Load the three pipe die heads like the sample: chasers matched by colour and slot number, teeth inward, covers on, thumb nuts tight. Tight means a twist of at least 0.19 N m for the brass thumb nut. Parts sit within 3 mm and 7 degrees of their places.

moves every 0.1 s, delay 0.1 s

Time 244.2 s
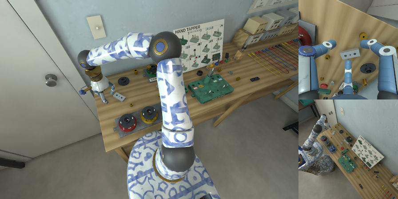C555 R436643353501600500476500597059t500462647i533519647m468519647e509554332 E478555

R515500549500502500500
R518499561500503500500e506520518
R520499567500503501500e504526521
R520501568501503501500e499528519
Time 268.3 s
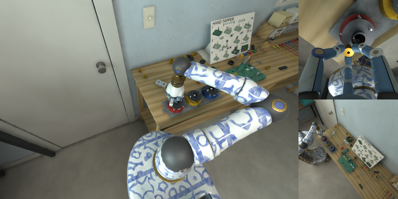C555 R530647347500600500566500425018t500484646i515508646m485508646e597589302 E478555

R499503501
R499502501500504500500t500519490i475486483m524485483
R499501501500523501500e499495498
R499501501501544501500
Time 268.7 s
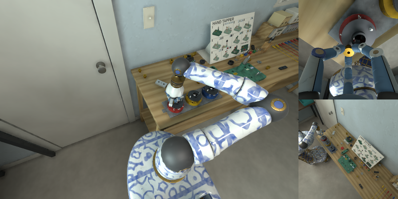C555 R529648348500600500561500421018t500484645i515508646m485509646e597589303 E478555

R500501501501555501500
R500501501500557501500e495478492
R501500501500557501500
R501500501500557500500e492477493
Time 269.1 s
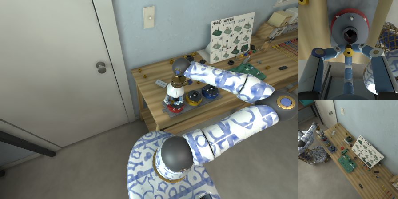C555 R529648348500600500497500400018t500484646i516508646m486509646e595581300 E478555

R501501500500557500500
R501500500501557501500
R501500500501557501500e489475490
R501501500500557501500
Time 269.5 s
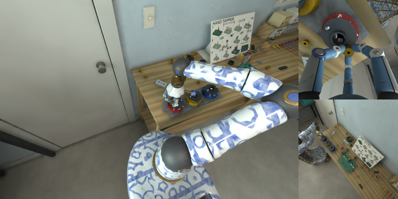C555 R530648348500600500418500443018t500484646i515508646m485509646e591571296 E478555

R502501499500557501500
R501500499500557500500e483474491
R501500499500557500500
R501500499500556501500
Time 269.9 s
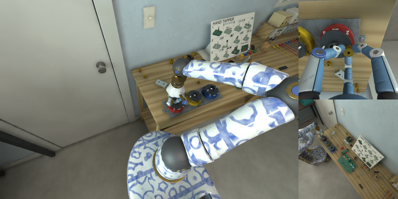C555 R530648347500600500401500513018t500484646i515509646m485509646e585560292 E478555

R501500498501556501500
R501500498501557501500e474474493
R500500498500557500500
R500500498500557501500
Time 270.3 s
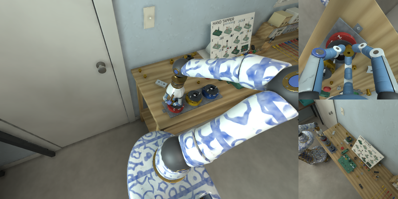C555 R530648347500600500452500588018t500484646i515509646m485509646e574548289 E478555

R499500498500557501500e467478495
R499500498500556501500
R499500498500556500500
R499500498500557500500e464484498
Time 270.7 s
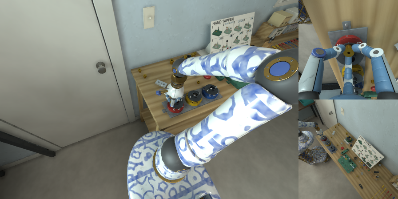C555 R529648347500600500533500594018t500485645i515509646m485509646e560539287 E478555

R499500499500557501500
R499500499500557501500e470490500
R498500499500556500500
R498500500501556500500e476494501
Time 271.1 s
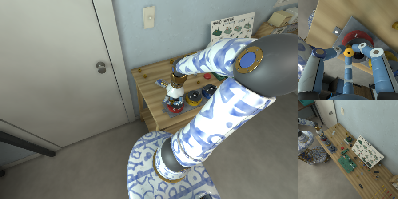C555 R529648347500600500593500538018t500485645i516509646m485509646e546533287 E478555

R498500500501557500500
R499500500500557501500
R499500500500557501500i474486482m523483484
R499500500501557500500e491499501
